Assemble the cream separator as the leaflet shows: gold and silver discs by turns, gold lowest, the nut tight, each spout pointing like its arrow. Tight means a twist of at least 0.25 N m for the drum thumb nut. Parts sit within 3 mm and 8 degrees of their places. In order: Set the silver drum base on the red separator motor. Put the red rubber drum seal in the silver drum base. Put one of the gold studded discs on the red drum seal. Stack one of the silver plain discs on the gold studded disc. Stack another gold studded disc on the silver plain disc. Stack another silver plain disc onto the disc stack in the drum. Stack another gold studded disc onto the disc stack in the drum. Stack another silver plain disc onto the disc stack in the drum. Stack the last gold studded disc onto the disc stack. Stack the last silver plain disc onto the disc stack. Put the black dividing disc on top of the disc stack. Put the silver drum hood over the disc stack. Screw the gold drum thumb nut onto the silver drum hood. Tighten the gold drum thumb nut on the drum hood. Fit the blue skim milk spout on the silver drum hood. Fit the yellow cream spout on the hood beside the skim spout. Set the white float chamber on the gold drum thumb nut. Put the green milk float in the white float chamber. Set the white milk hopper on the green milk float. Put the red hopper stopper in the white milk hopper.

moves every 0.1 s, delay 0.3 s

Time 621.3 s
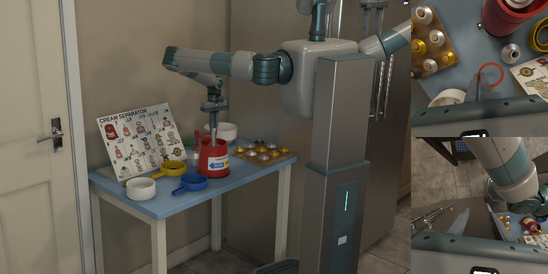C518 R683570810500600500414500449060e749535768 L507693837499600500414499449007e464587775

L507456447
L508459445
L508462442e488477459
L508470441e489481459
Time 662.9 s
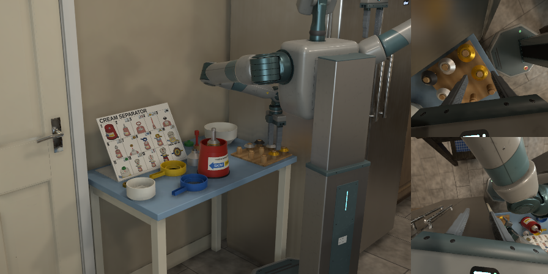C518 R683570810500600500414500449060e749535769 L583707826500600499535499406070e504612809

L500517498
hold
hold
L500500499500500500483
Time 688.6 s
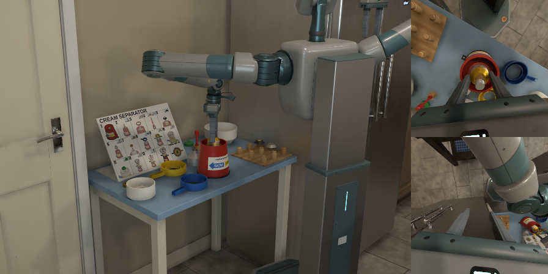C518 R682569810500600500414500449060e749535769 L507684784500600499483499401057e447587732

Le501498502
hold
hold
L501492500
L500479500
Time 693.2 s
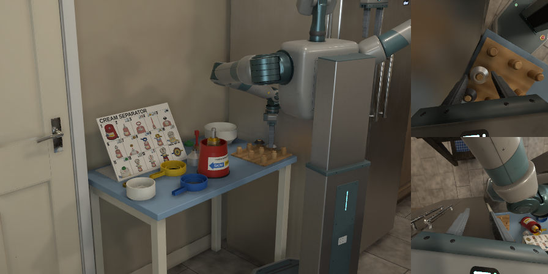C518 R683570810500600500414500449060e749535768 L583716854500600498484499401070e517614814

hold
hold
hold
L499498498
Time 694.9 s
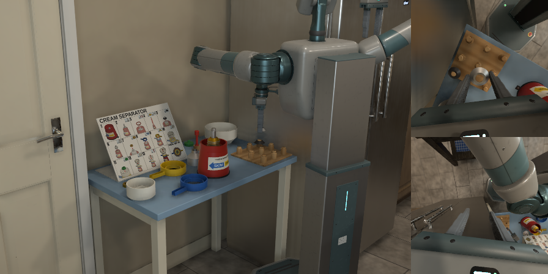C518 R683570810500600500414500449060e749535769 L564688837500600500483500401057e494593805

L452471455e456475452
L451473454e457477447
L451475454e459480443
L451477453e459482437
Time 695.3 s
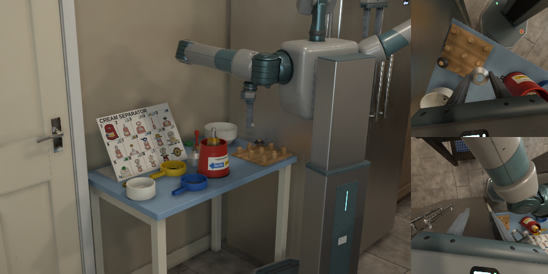C518 R683570810500600500414500449060e749535769 L549677823500600500483500401057e478584792

L451478453e462484433
L450480453e465489428
L450484453e469491425
L449489452
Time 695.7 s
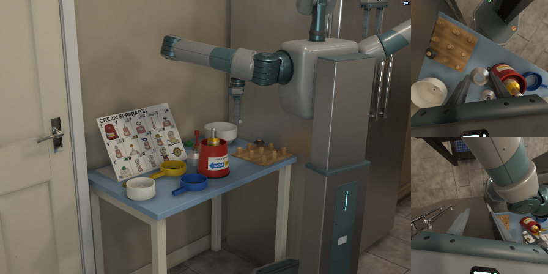C518 R683570810500600500414500449060e749535769 L531668806500600500483500401057e460575767

L451496453
L460507461
L471516472
L484515484
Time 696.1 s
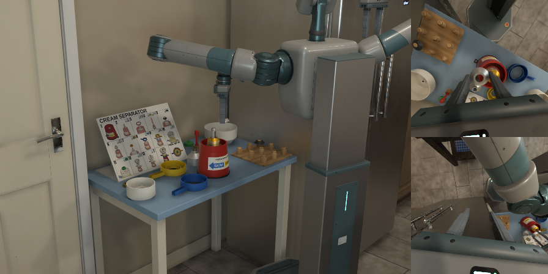C518 R683570810500600500414500449060e749535769 L516664793500600500483500401057e452573747

hold
L498502498
hold
hold
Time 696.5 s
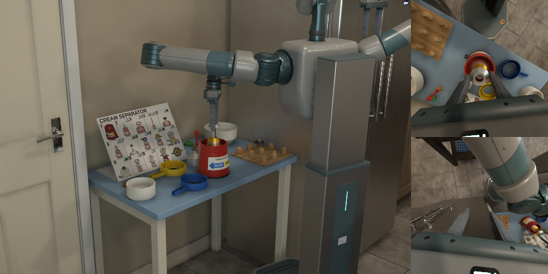C518 R682569809500600500414500449060e749535769 L506668784500600499483499401057e447578728

hold
L500507499
L501516499e500507505
L501526499e500513507
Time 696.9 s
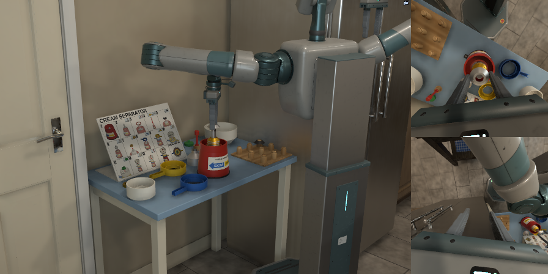C518 R683569809500600500414500449060e749535769 L506668784500600499483499401057e447578728

L501531499e500515508
L500530499
L500526499
L500516499
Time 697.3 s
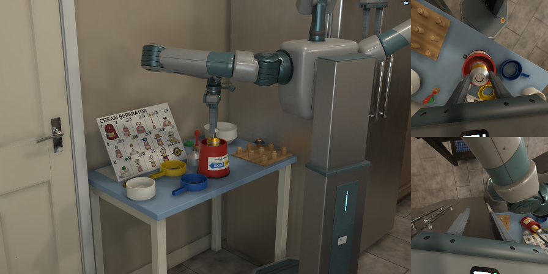C518 R682570810500600500414500449060e749535769 L506674784500600499484499401057e447580729

hold
hold
L501500499
hold
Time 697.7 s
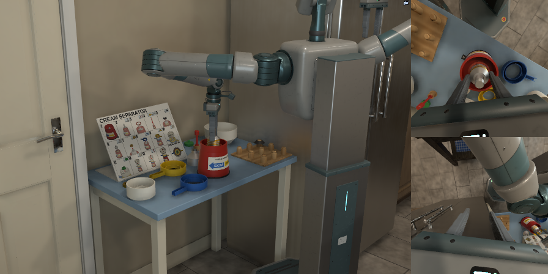C518 R682569810500600500414500449060e749535769 L506682784500600499483499401057e447585731

hold
hold
hold
L501499499
hold
hold
L501499499500500500510
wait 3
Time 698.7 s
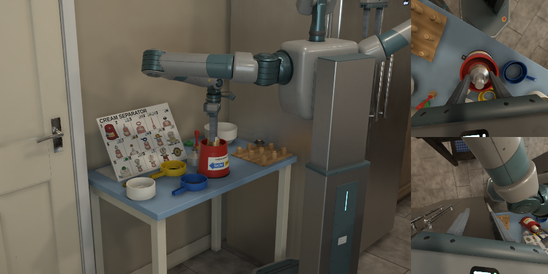C518 R682569810500600500414500449060e749535769 L506683784500600499483499401057e447586732

L500500499
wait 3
L500485499
L500470500
L501454501500502500500
L505448505500506500503e502468499
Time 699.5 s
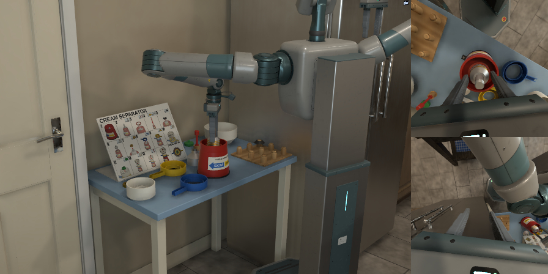C518 R682569810500600500414500449060e749535769 L506683784500600499483499401067e447586732

L514456517500520500500e507469522
L524470531500533500500e512474546
L534489544500540500500e517486566
L539503553500540500500e523495577
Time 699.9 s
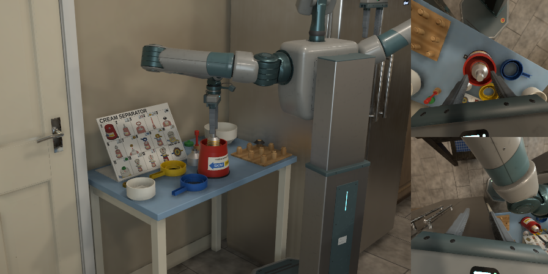C518 R682569809500600500414500449060e749535769 L507668785500600499480499402070e448576731

L543514555500536500500e528504580
L543519556500533500500e531509577
L542523554501530500500e534515571
L542526554501528500500e536517566
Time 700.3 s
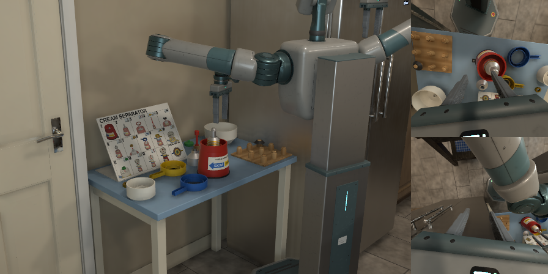C518 R682570810500600500414500449060e749535769 L518665800499600499440499420070e455573755

L541529553501526499500e539521561
L540530553501526499500
L539531553501525499500
L539532553501525500500
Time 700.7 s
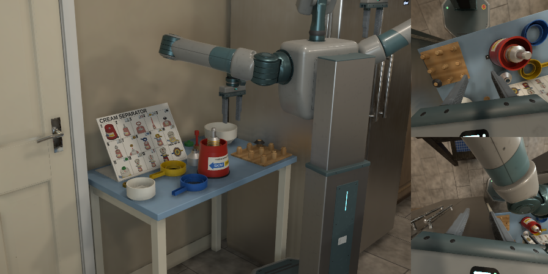C518 R683570810500600500414500449060e749535769 L530672816499600499418498442070e463576773

L539533552501526500500
L539533551502526500500
L538535551502528500500
L537536551502529500500e552529535
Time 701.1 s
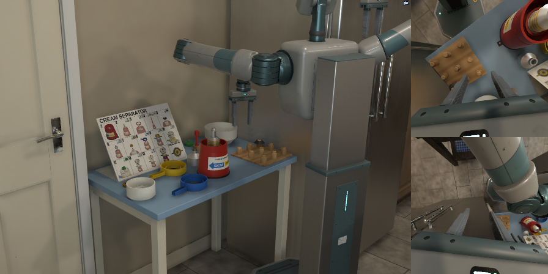C518 R683570810500600500414500449060e749535769 L544682834499600498405499469070e478584792

L537537550501533500500e555531532
L535536549501536500500e556531528
L529533540501536500500e547529520
L521527531502532500500e537524514
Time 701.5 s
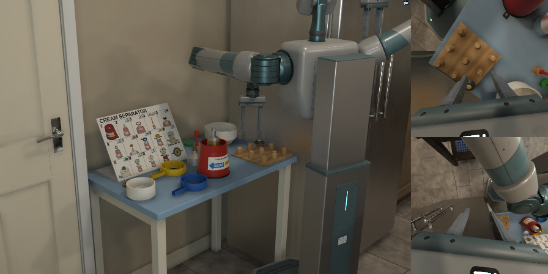C518 R683570810500600500414500449060e749535768 L557694852499600499400499501070e494594805

L512517518502522500500e522515507
hold
hold
hold
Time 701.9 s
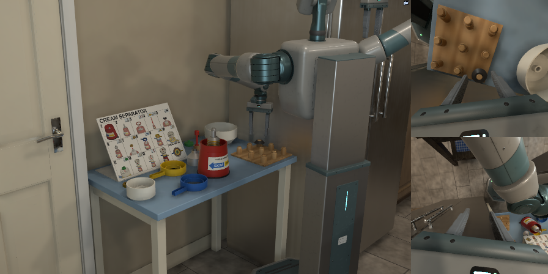C518 R683570810500600500414500449060e749535768 L568706867499600499410499544070e513605814

L499500499
hold
L499505499
L499515498
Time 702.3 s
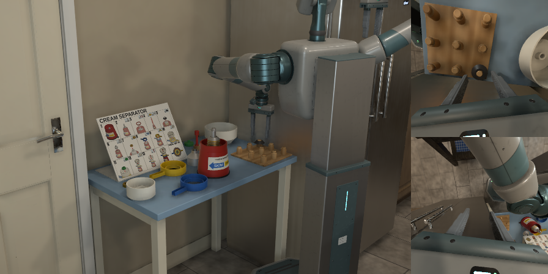C518 R683570810500600500414500449060e749535768 L569707868499600500413499549070e514605814

L499523498
L499526498
L500521498
L500512499
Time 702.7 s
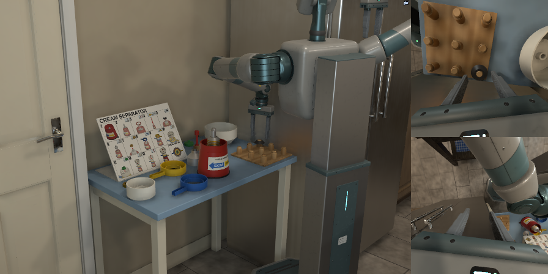C518 R683570810500600500414500449060e749535768 L569709869499600500413499549070e514607814

hold
hold
L500499499500500500483
hold
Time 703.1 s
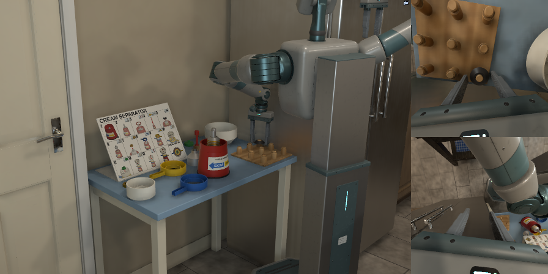C518 R683570810500600500414500449060e749535768 L569717868499600500413499549070e516612814

hold
hold
L500494498
L500486498
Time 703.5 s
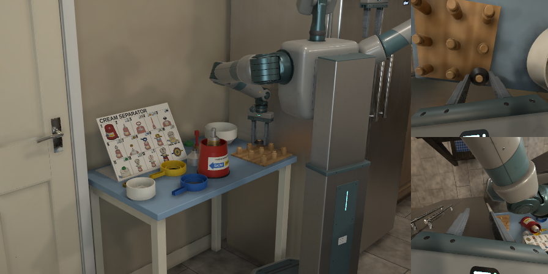C518 R683570810500600500414500449060e749535768 L569717868499600500413499549055e516612814

L496475495
L491466489
L484460478
L476458467
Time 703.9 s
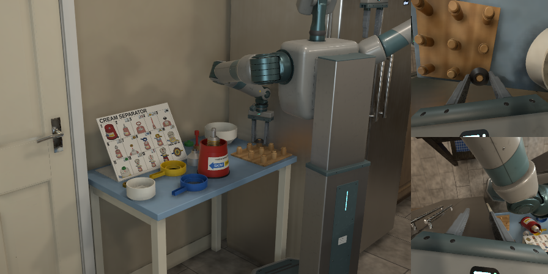C518 R683570810500600500414500449060e749535769 L569715868499600500413499549055e515611814

L469458458
L465460453
L464462450
Re500500501 L464464449499500499500e452467467
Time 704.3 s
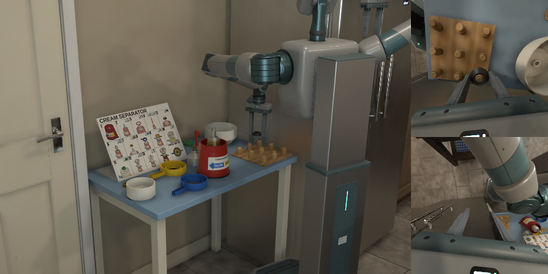C518 R683570810500600500414500449060e749535769 L564702861499600501413498549056e506602811

L463466448
L462467448
L462468447
L462469447
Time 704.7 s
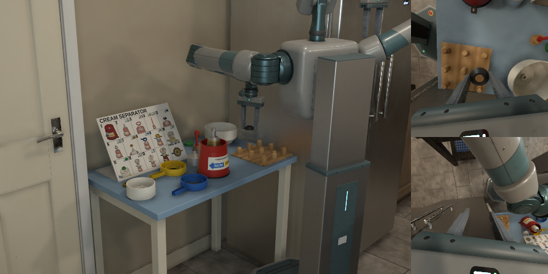C518 R683570810500600500414500449060e749535769 L552689845499600501413499549056e489590802

L461471446
L461472445e463477448
L460474445e465477444
L460475445
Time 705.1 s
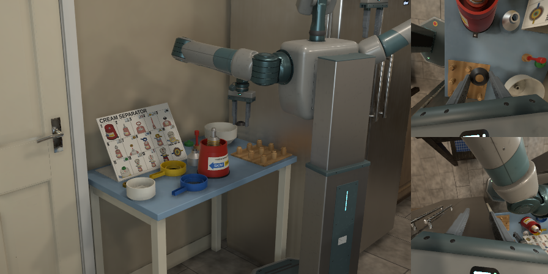C518 R683570810500600500414500449060e749535768 L539679828500600501413499549056e474581788

L460477445
L460479444
L459483443
L459488443e476497422
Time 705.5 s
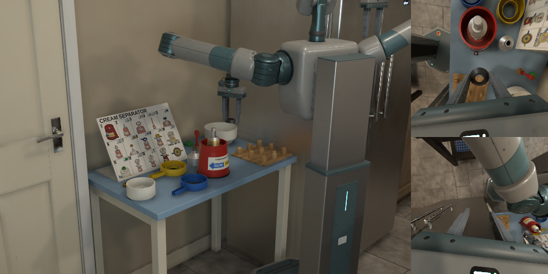C518 R683570810500600500414500449060e749535768 L526670811500600501413499549056e461574769

L464497449e481502429
L472509460
L482515473
hold
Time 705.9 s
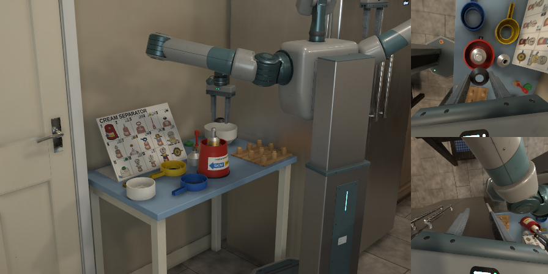C518 R683569810500600500414500449060e749535769 L512665792500600501413499549056e451571744

hold
hold
hold
hold
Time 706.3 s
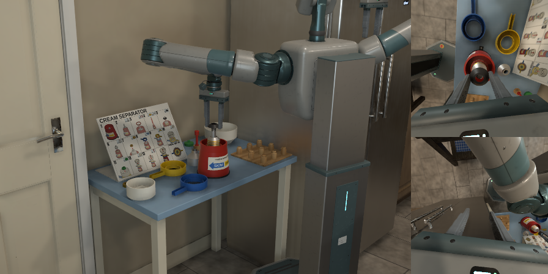C518 R682569809500600500414500449060e749535769 L506669784500600501413500549056e448575729

L500507498
L499516499
L499525499
L500528499
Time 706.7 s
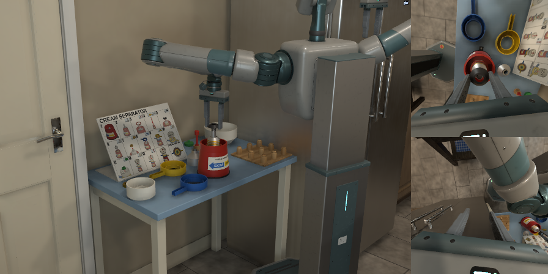C518 R683570810500600500414500449060e749535769 L506669784500600500413499549056e448575729

L500527499
L501524498
L500515498
L500507499
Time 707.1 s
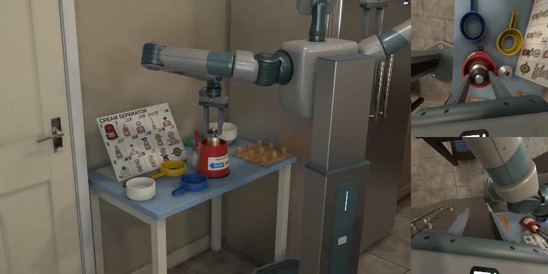C518 R682569810500600500414500449060e749535769 L506677784500600500413500549056e447579730

L500502499
Le501497503
hold
hold
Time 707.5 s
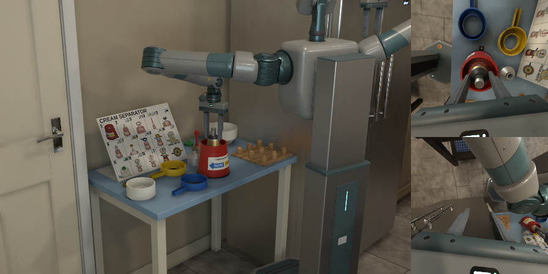C518 R682569810500600500414500449060e749535769 L506682784500600500413500549056e447583732

hold
hold
L500499499500500500511
hold
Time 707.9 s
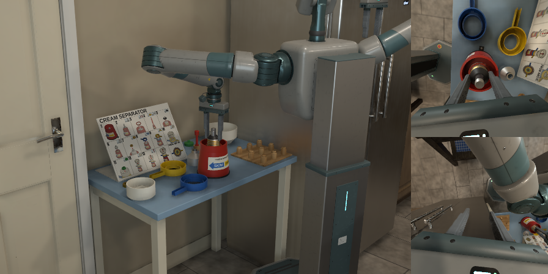C518 R683570810500600500414500449060e749535769 L506682784500600500413499549056e447582732

hold
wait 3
L500487499
L500472500500498500500
L498455503500489500500
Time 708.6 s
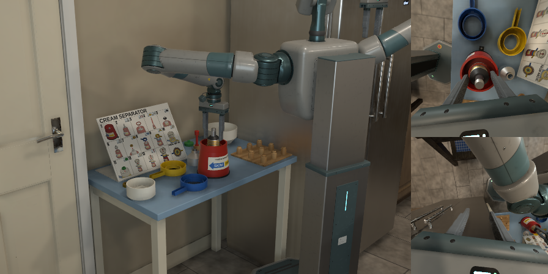C518 R682569810500600500414500449060e749535769 L506682784500600500413500549067e447582732

L494448507500478500500
L489456514500467500500e502475493
L484473521500460500522e503483502
L478499529500456500500
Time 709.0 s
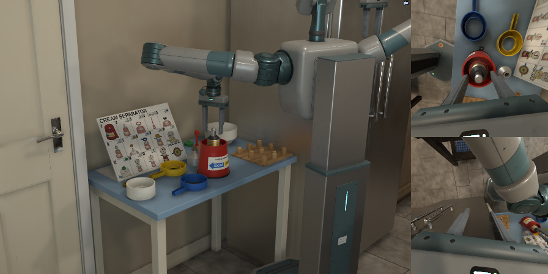C518 R682569810500600500414500449060e749535769 L506672785500600500410499543067e447578730

L474522534500455500500
L473540535500457500500
L475549533500461501500
L477554530500463501500e502527526
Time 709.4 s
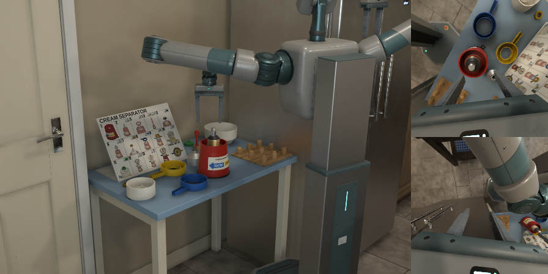C518 R683570810500600500414500449060e749535769 L499666794500600500400500493089e448574731

L478556528501464501500e504528527
L479558526501462501500
L481556524501461501500
L484547520501463501500
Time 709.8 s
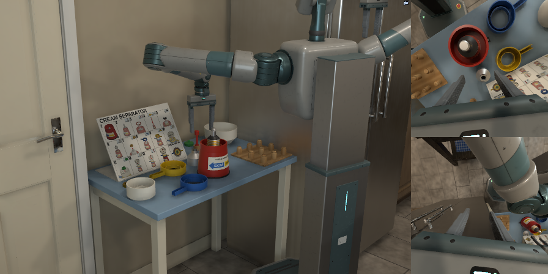C518 R682569810500600500414500449060e749535769 L491681803500600499411499454089e448580738

L489535514501468501500
L494520507501479501500
L498509502501489500500
hold
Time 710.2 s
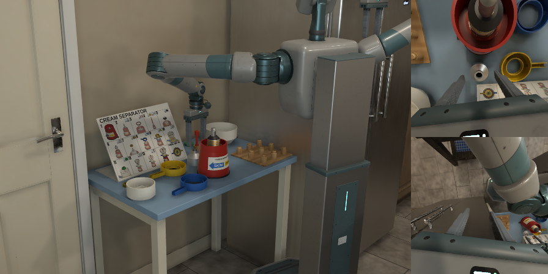C518 R682570810500600500414500449060e749535769 L485700812500600498443498418089e451592747

L500500499501499500500
hold
hold
hold
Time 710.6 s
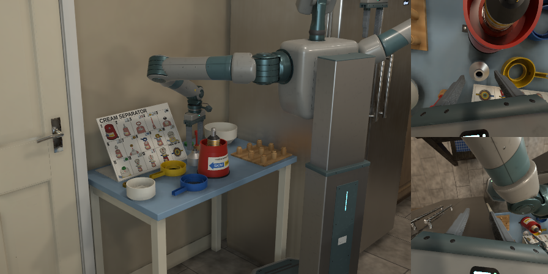C518 R683569809500600500414500449060e749535769 L484702813500600499451499413089e451594747

L500509500
L500520500
L501532500
L500537500e505518511
L500535499e505517510
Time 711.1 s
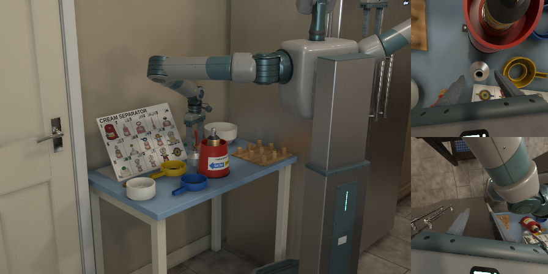C518 R682569810500600500414500449060e749535769 L484703813500600499451499413089e451595747

L500529499e505517509
L501517499
hold
hold
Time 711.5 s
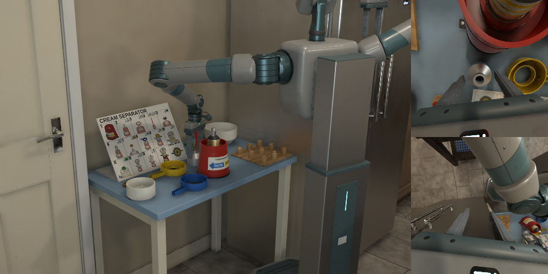C518 R682570810500600500414500449060e749535769 L484716813500600499451499413089e453602751

L500500500500500500480
hold
hold
hold
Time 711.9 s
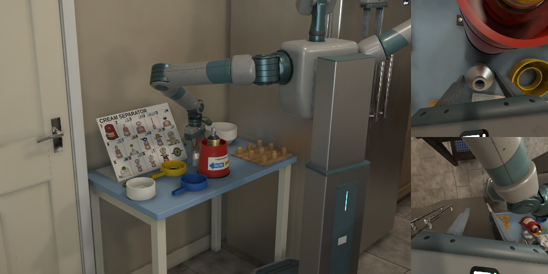C518 R683569810500600500414500449060e749535768 L484719813500600499451499413089e453604751

L500498499
L500489499
L500478499
L501460498
L502446497
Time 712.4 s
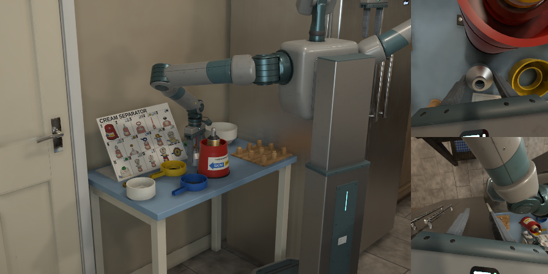C518 R683570810500600500414500449060e749535769 L484719813500600499451499413075e453604751

L504435495e493463486
L506430493e493461484
L508429489e495459483
L510429486
